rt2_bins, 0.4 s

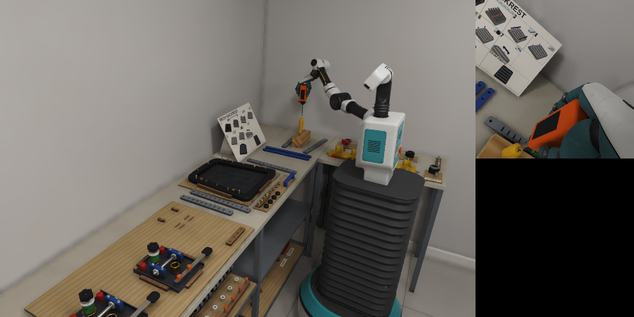R 607 -534 1163, 0 0 -100, 99 10 0, 36, tips 15 21 124, 21 71 126, 4 73 125, -12 70 120, -27 69 109. Base. Camera -265 1695 1773, 47 -78 -42, -85 -53 2

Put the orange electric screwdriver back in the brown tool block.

0 128 128 128 128 128 128 199 128 128 128 128 128 128 128 128 128 128 128 128 128 128 128 132 84 125
